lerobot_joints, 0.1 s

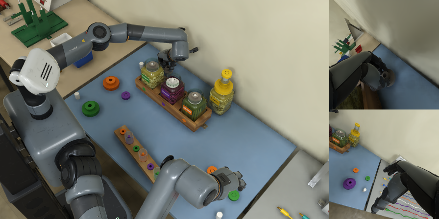R joints -39 76 83 121 100 -97 12, 339 -503 330, 0 0 -100, 100 0 0, 96, tips 17 -13 122, 29 106 123, 6 107 125, -18 107 121. L joints 92 29 -100 42 -99 94 -61, 679 179 36, 1 0 -100, -1 -100 0, 20, tips 17 -29 123, 25 -66 125, 6 -65 124, -13 -40 61. Torso joints 550. Base. Camera -1 -706 1207, 35 47 -81, 81 -58 1
{"right_j1.pos": -38.7, "right_j2.pos": 75.6, "right_j3.pos": 82.6, "right_j4.pos": 121.3, "right_j5.pos": 99.9, "right_j6.pos": -96.6, "right_j7.pos": 12.0, "right_grip.pos": 100, "right_thumb_x.pos": 16.8, "right_thumb_y.pos": -12.7, "right_thumb_z.pos": 121.9, "right_index_x.pos": 29.1, "right_index_y.pos": 106.0, "right_index_z.pos": 123.5, "right_middle_x.pos": 5.6, "right_middle_y.pos": 107.0, "right_middle_z.pos": 124.6, "right_ring_x.pos": -18.0, "right_ring_y.pos": 106.8, "right_ring_z.pos": 121.1, "left_j1.pos": 92.3, "left_j2.pos": 29.2, "left_j3.pos": -100.5, "left_j4.pos": 42.0, "left_j5.pos": -98.5, "left_j6.pos": 94.4, "left_j7.pos": -60.7, "left_grip.pos": 21, "left_thumb_x.pos": 16.6, "left_thumb_y.pos": -29.3, "left_thumb_z.pos": 123.3, "left_index_x.pos": 25.2, "left_index_y.pos": -66.0, "left_index_z.pos": 124.5, "left_middle_x.pos": 5.6, "left_middle_y.pos": -65.4, "left_middle_z.pos": 124.4, "left_ring_x.pos": -13.2, "left_ring_y.pos": -40.2, "left_ring_z.pos": 61.4, "t1.pos": 550.0, "forward.pos": 0.0, "left.pos": 0.0, "turn_left.pos": 0.0}

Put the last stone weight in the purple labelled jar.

{"right_j1.pos": -38.7, "right_j2.pos": 75.5, "right_j3.pos": 82.7, "right_j4.pos": 121.3, "right_j5.pos": 99.9, "right_j6.pos": -96.6, "right_j7.pos": 12.0, "right_grip.pos": 100, "right_thumb_x.pos": 16.8, "right_thumb_y.pos": -12.7, "right_thumb_z.pos": 121.9, "right_index_x.pos": 29.1, "right_index_y.pos": 105.9, "right_index_z.pos": 123.5, "right_middle_x.pos": 5.6, "right_middle_y.pos": 107.0, "right_middle_z.pos": 124.6, "right_ring_x.pos": -18.0, "right_ring_y.pos": 106.8, "right_ring_z.pos": 121.1, "left_j1.pos": 95.1, "left_j2.pos": 32.4, "left_j3.pos": -100.2, "left_j4.pos": 46.8, "left_j5.pos": -98.6, "left_j6.pos": 94.8, "left_j7.pos": -62.6, "left_grip.pos": 5, "left_thumb_x.pos": 18.6, "left_thumb_y.pos": -40.3, "left_thumb_z.pos": 120.3, "left_index_x.pos": 24.3, "left_index_y.pos": -59.1, "left_index_z.pos": 122.5, "left_middle_x.pos": 5.6, "left_middle_y.pos": -59.4, "left_middle_z.pos": 122.4, "left_ring_x.pos": -13.2, "left_ring_y.pos": -40.2, "left_ring_z.pos": 58.4, "t1.pos": 550.1, "forward.pos": 0.0, "left.pos": 0.0, "turn_left.pos": 0.0}
